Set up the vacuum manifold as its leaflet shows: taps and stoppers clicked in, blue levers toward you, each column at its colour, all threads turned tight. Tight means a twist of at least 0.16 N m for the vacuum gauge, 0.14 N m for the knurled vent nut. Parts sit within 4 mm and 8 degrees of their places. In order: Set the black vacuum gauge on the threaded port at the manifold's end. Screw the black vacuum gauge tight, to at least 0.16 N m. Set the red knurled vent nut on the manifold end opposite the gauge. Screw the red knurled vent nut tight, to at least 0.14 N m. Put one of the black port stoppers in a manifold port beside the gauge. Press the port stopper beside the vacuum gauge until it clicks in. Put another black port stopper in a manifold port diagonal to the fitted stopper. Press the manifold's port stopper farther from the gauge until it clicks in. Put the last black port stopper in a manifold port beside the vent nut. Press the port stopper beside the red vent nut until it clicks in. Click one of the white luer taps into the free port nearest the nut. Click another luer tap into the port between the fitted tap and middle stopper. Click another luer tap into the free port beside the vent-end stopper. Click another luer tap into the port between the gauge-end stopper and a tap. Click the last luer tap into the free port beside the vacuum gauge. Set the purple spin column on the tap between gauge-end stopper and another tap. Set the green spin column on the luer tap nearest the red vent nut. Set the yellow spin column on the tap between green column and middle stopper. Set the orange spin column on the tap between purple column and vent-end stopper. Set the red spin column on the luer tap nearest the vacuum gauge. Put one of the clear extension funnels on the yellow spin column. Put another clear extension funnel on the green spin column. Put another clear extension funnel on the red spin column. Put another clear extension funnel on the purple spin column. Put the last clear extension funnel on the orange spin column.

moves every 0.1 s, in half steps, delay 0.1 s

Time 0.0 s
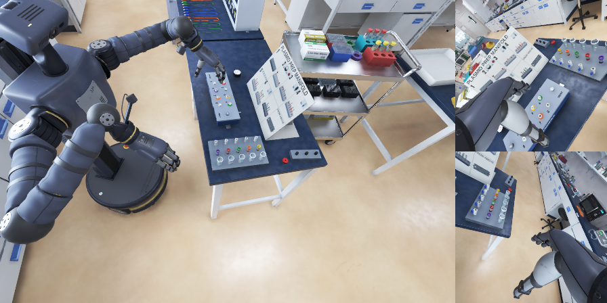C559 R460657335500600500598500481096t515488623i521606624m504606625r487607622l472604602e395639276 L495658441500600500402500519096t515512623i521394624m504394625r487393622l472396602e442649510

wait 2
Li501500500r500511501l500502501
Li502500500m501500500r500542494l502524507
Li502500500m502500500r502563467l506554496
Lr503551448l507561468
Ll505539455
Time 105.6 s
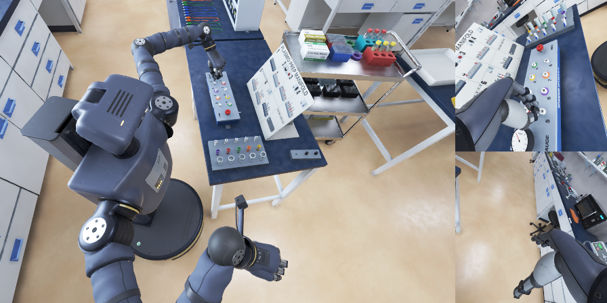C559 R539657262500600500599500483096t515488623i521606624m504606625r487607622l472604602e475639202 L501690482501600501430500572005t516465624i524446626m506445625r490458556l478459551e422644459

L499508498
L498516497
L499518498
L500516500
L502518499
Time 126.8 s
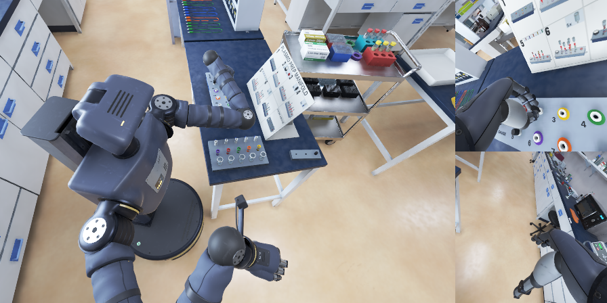C559 R539657262500600500599500483096t515488623i521606624m504606625r487607622l472604602e475639202 L518694472500600500429500430005t515465624i524444625m506446625r490457556l478458551e535668393

L498510501
L500504500
hold
hold
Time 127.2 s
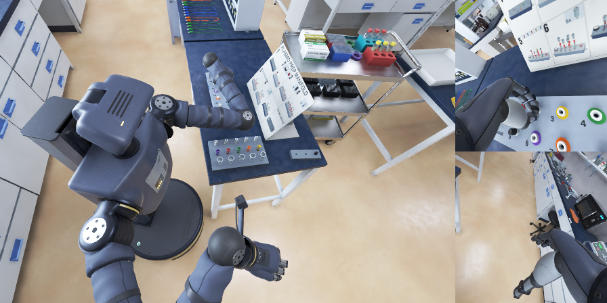C559 R539657262500600500599500483096t515488623i521606624m504606625r487607622l472604602e475639202 L517696472500600500429500430005t514465624i524444625m506446625r490457556l478458551e535669393

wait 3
L501502502
hold
hold
L500500503t502492497i499506498m500503499
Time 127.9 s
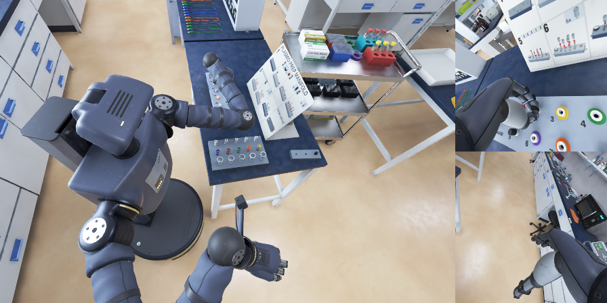C559 R538657261500600500599500483096t515488623i521606624m504606625r487607622l472604602e475639202 L517696472500600500429500430005t514465624i524444625m506446625r490457556l478458551e535670393

Lt501497499i500502499m500501499
Lt500501500i500499500m500499500
L500498500t500502500i500497500m500497500
L500486500t500503500i500496500m500496500
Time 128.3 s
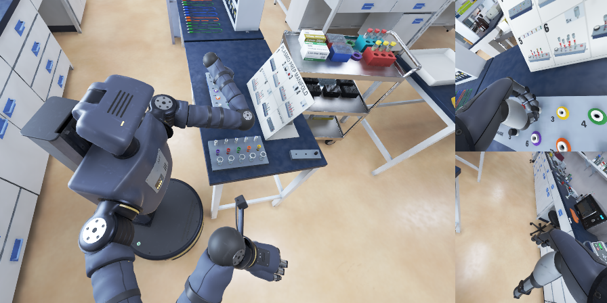C559 R539657261500600500599500483096t515488623i521606624m504606625r487607622l472604602e475639202 L517696472499600500429500430007t515467624i524444625m506446625r490457556l478458551e535669393

L500474500t500504500i500496500m500495500
L500472497t500506500i500492500m500490500r500500503l500502504
L502476496t500504500r500501504l500501503
L500486497i500495500r500502507l501502506
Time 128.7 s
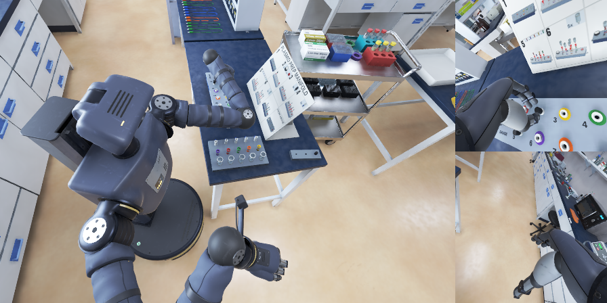C559 R539657262500600500599500483096t515488623i521606624m504606625r487607622l472604602e475639202 L517691472499600500429500430020t515472624i524437625m506437625r490457558l478459553e536667393

hold
Lr500500503l500500503
Lr500500502l500500502
Lt500495500i500504500m500504500r500501503l500500502
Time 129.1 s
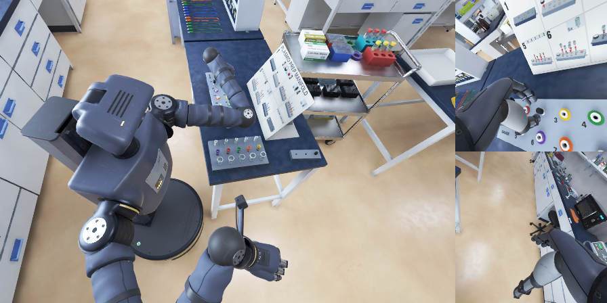C559 R539657262500600500599500483096t515488623i521606624m504606625r487607622l472604602e475639202 L518690472499600500429500430025t515473624i524433625m506433625r490459563l478460558e536667394

Li500505500
Li500505500m500505500
Lt500496500i500505500m501505500
Lt500496500i500505500m501505500
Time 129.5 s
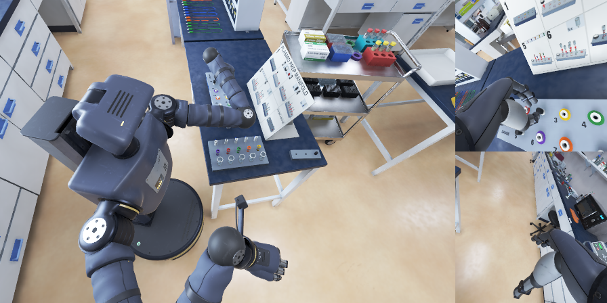C559 R539657262500600500599500483096t515488623i521606624m504606625r487607622l472604602e475639202 L518690472499600500429500430015t515468624i524438625m506438625r490460566l479461559e536667394

Li500505500m500505500
Lt500496500i500506500m500505500
Lt500496500i500506500m500505500
Lt500496500i500506500m500505500
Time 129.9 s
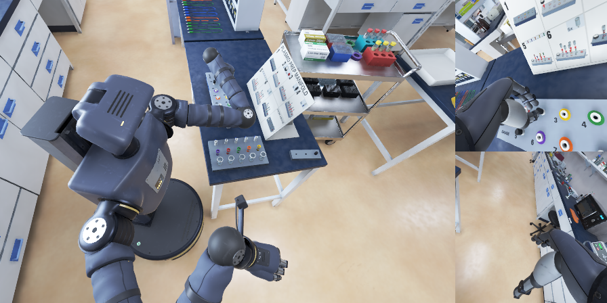C559 R539657262500600500599500483096t515488623i521606624m504606625r487607622l472604602e475639202 L518690472499600500429500430003t515463624i524446626m507445625r490460566l479461559e536667394

Lt500496500m500504500
Lt500496500
hold
Lt501492497i498505498m499505498r500500499l500500499
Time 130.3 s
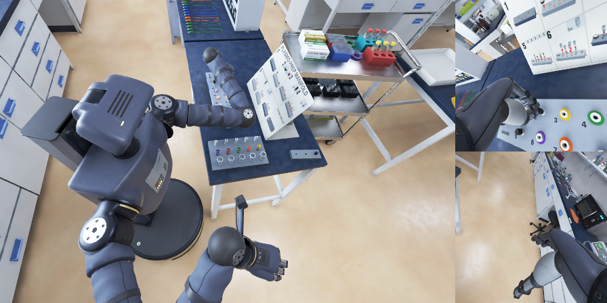C559 R539657262500600500599500483096t515488623i521606624m504606625r487607622l472604602e475639202 L518690471499600500429500430000t515460625i524449626m507449626r490460566l479461559e536667394

L500502500t502482493i497509496m499509495r500500497l500500498
L500504500t503479490i497510495m499511494l501500497
L500510500t502486495i498506497m499507497r500500497l501499497
L500518500t501496499i499502499m499502499r500500497
L500524497t500500499i499501500m499501500r500500497l501500498
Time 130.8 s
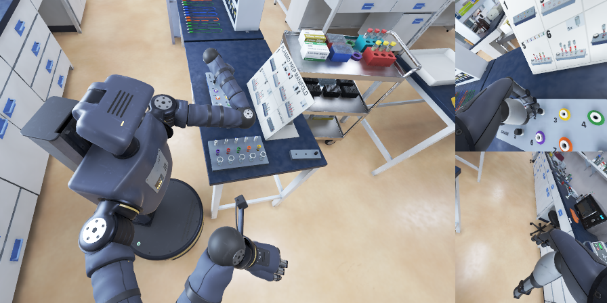C559 R539657262500600500599500483096t515488623i521606624m504606625r487607622l472604602e475639202 L518691471499600500429500430000t516456623i524450625m507451625r490460563l479460557e536667393

L498528494t500499499i500501500r500500497l500500498
L495530491t501495498i499506498m500502500r500499498
L495536491t500494499r499499500l500500501
L496538495t500493498i499504498m500500501r499499502
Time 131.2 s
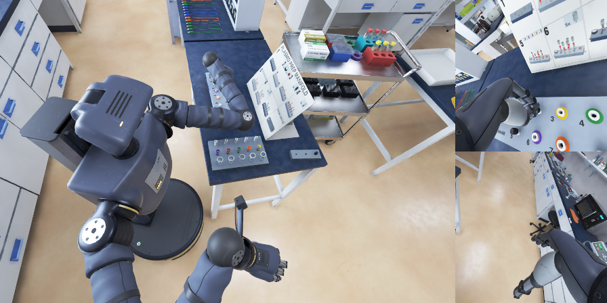C559 R538656261500600500599500483096t515488623i521606624m504606625r487607622l472604602e475639202 L517694471500600502429501430000t516458623i524450625m506454622r490460560l479460554e535669392

L500534500t500493498i498505498
L503528500t500491497i498502499r500500501l500500501
Lt500491497i498505498
Lt500489496i498507497m501495504
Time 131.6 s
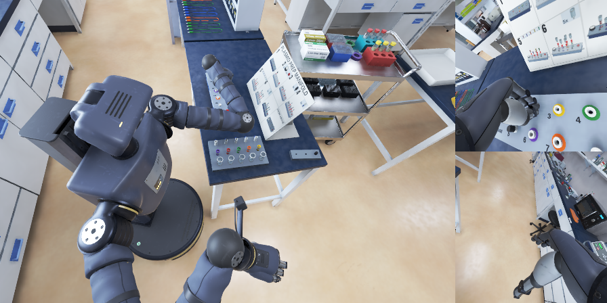C559 R538657261500600500599500483096t515488623i521606624m504606625r487607622l472604602e475640202 L517696470500600502429502430000t516459624i524451625m505460619r490459562l479460556e535671391

L501522502t500488496
L505504506t500487496m501496504l501500499
L507480512t500486495i497508497r500499499
L508460514t500485494m500497502e505466514
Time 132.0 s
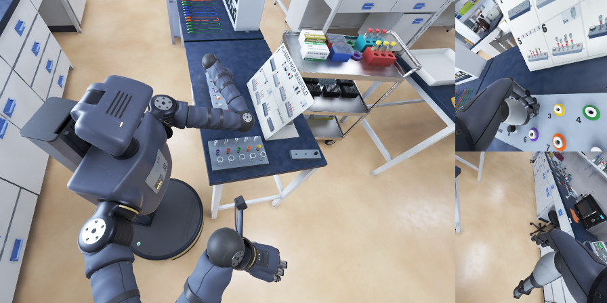C559 R538657261500600500599500483096t515488623i521606624m504606625r487607622l472604602e475640202 L517696470499600501429500430000t516459624i524452625m505459620r490459562l479460556e535670391

L505450509t500485494e506454511
L498468501t500490496i498505498m500498501e504466502
L499488498t500488495i497507497m500500501
Lt501486495m500501500r500500499
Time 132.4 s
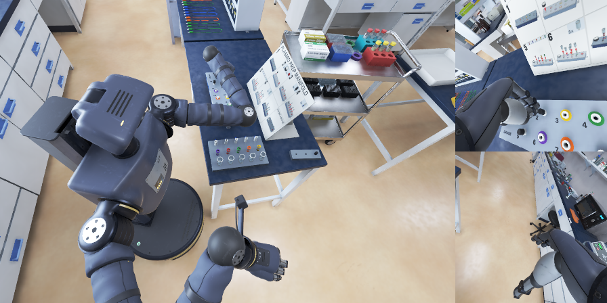C559 R538656261500600500599500483096t515488623i521606624m504606625r487607622l472604602e475639202 L518688471500600500429500430000t516456623i524450626m505456622r490459561l479460555e536663393

Lt501486494i497509496l500500499
L500498500t501486494i498509496
L499488498t500493497i499503498m501495501r500500501l500500501
L500474497t499508500i500490501m501484503r500500502l500501503
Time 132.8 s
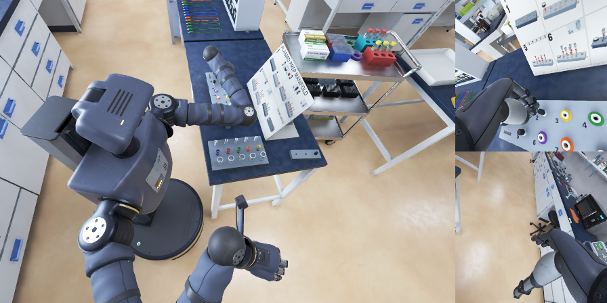C559 R539657262500600500599500483096t515488623i521606624m504606625r487607622l472604602e475639202 L518687471500600500429500430000t516455623i524449626m505455622r490459560l479460555e536663393

L504452489500502500500t498518501i501485500m500478504l500501504
L508432481t498519501i502485500m500479504r500500502l500501504
L515418463500502500500t499513501i500490500r500500502l500500502
L522414447500504500500i499496500r500500502l501500501
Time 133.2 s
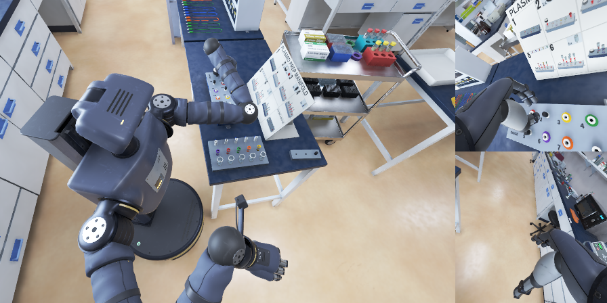C559 R539656262500600500599500483096t515488623i521606624m504606625r487607622l472604602e475639202 L519676469499600500428500430023t515472624i525434626m506434625r490459563l478461559e536658393

L531418436500504500500r500500502e501460449
L537424431500504500500e497442424
L542430427500506500500e492446421
L545434425500506500500t500499500r500501501e491472429
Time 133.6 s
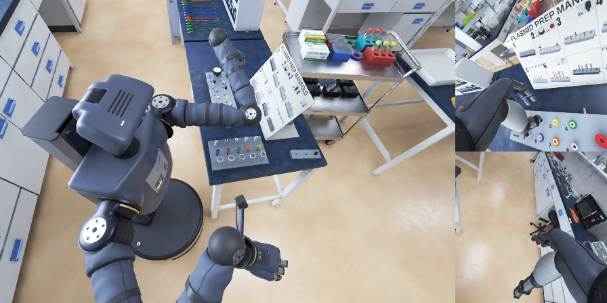C559 R539656262500600500599500483096t515488623i521606624m504606625r487607622l472604602e475639202 L526659455500600501426500433028t515475624i524432626m506432625r490459565l479461559e537649381

L553442424498506501500e495512458
L557448423498506501500e500536480
L563456424499508498500e498530474
L566460422499508498500e491510456
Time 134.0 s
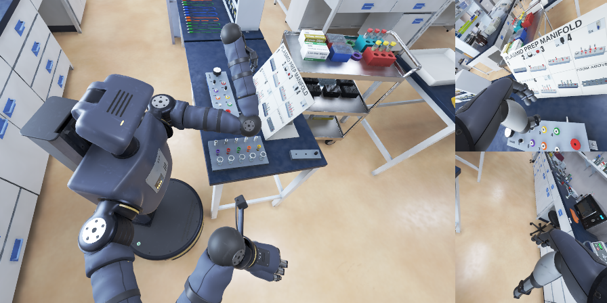C559 R539657262500600500599500483096t515488623i521606624m504606625r487607622l472604602e475639202 L539645436499600501422500437027t515474624i524432626m506432625r490460566l479461559e536650369

L567462420498508501500
L571466422500508500500
L575474427499508498500e487500457
L579480429499506498500e491506472
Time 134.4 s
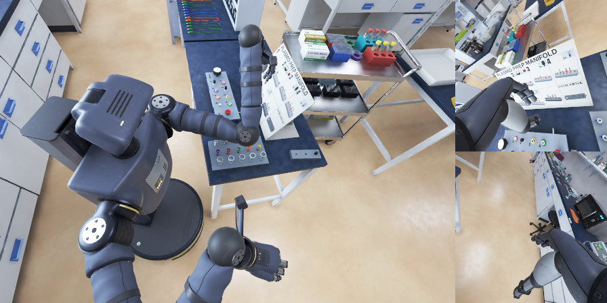C559 R538657261500600500599500483096t515488623i521606624m504606625r487607622l472604602e475639202 L553638421499600501419500441027t515474624i524432626m506432625r490460566l479461559e534650361

L583486431499506498500e494510482
L586490431500508500500e496510488
L588496434499508498500e501514502
L588502437499508498500e505520514
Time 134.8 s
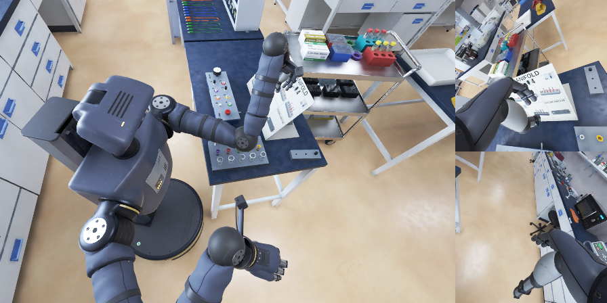C559 R539656261500600500599500483096t515488623i521606624m504606625r487607622l472604602e475639202 L574635405499600501416499446027t515474624i524432626m506432625r490460566l479461559e532652356

L590512443499508498500e506522518
L592520446499508498500e509520528
L593528451499508498500e509520531
L591538455499506498500e511518537
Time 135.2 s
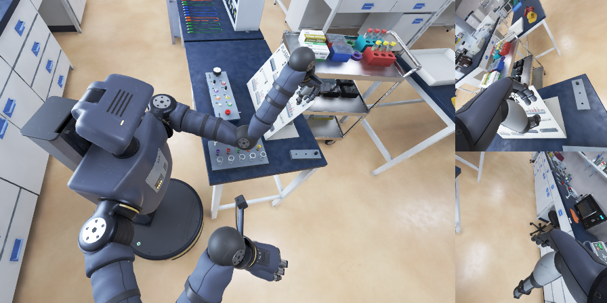C559 R539656261500600500599500483096t515488623i521606624m504606625r487607622l472604602e475639202 L593639393499600501413499451027t515474624i524432626m506432625r490460566l479461559e534656361

L591548460499506498500e509522541
L589556464500506497500e510518543
L584564471499506498500e503518533
L577572476499506498500
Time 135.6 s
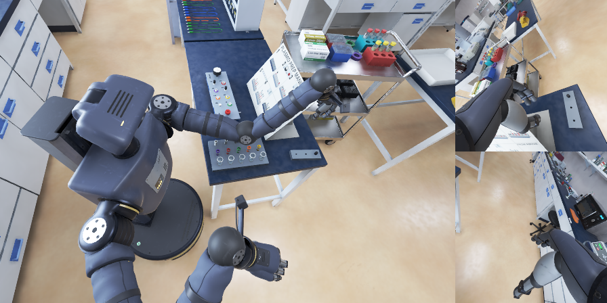C559 R539656262500600500599500483096t515488623i521606624m504606625r487607622l472604602e475639202 L610649385499600501411499454027t515474624i524432626m506432625r490460566l479461559e535659368

L568582480498506497500
L562590485
L554596488500504497500
L545600493
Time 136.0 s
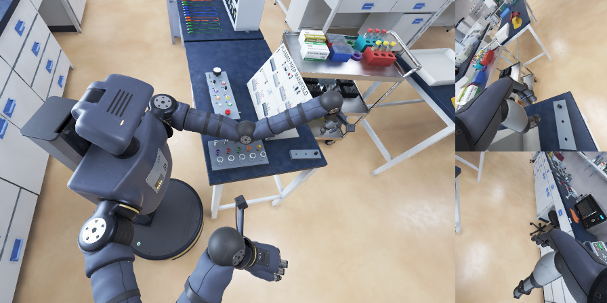C559 R539657261500600500599500483096t515488623i521606624m504606625r487607622l472604602e475639202 L626670380499600501410499457027t515474624i524432626m506432625r490460566l479461559e535663370

L535604496
L524604499499502498500
L517594499
L510580500
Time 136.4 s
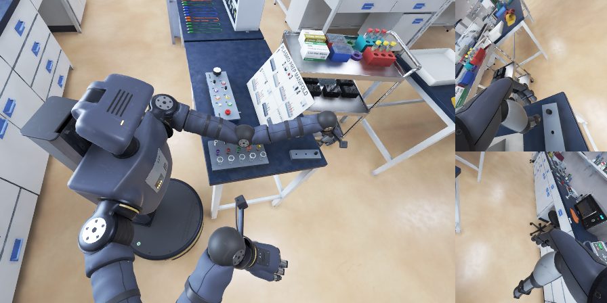C559 R539657261500600500599500483096t515488623i521606624m504606625r487607622l472604602e475639202 L631692380499600500409499459027t515474624i524432626m506432625r490460566l479461559e534671372

L503558500
L500536500
L500514500
hold
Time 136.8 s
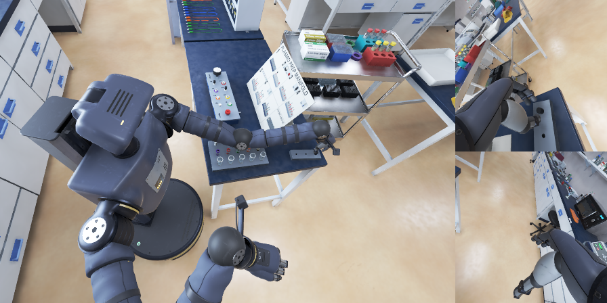C559 R539657261500600500599500483096t515488623i521606624m504606625r487607622l472604602e475639202 L632701380499600500409499459027t515474624i524432626m506432625r490460566l479461559e533676372

hold
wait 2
L499510498t500495500i500506500m500505500
L499522496
L500524497i500506500m500505500
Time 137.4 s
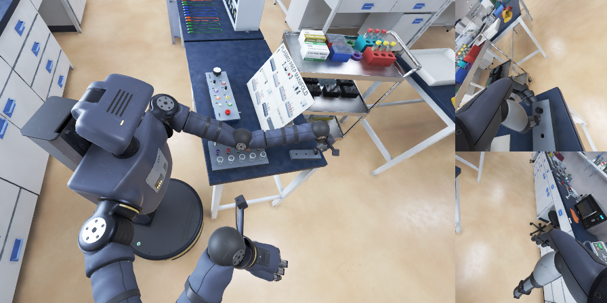C559 R538657261500600500599500483096t515488623i521606624m504606625r487607622l472604602e475639202 L632702379500600500409500459022t515472624i524435626m506434626r490460566l479461559e533677372

L500520500t500496500i500507500m500505500
L498512501t500496500i500506500m500505500
Lt500496500i500507500m500505500
L500500500t500496500i500507500m500505500
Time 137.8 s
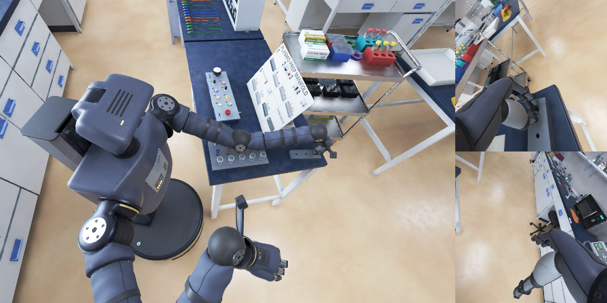C559 R539657262500600500599500483096t515488623i521606624m504606625r487607622l472604602e475639202 L632706379500600500409500459009t515466624i524443626m506441626r490460566l479461559e532679372

Lt500501500i500503499m500505500
Li499501499m500503500
L500502500t501493498i499505498m500502498
Lt502487496i498507498m500502498r500500497l500500498
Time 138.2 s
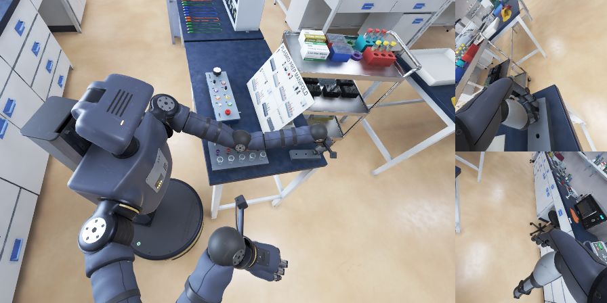C559 R539657262500600500599500483096t515488623i521606624m504606625r487607622l472604602e475639202 L632706379500600500409500459007t515467625i524446626m506444626r490460566l479461559e532679372

Lt501488497
Lm500503498r500500497l501500497
Lm500504498r500500497e499498486
Lr500500497l501499497e498492471
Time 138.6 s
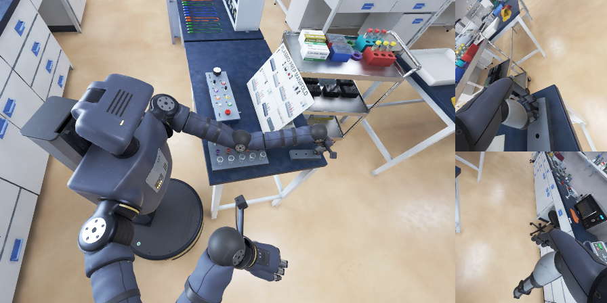C559 R539657262500600500599500483096t515488623i521606624m504606625r487607622l472604602e475639202 L632706379500600500409500459005t514465624i524446626m506444625r490460562l479461556e532679370

Lr500500497e496488468
L500500500t502489496i499507497m500505498r500500497l500500498e497484470
Lr500499497l500500498e495484471
Lt502488496l500500498e498482474
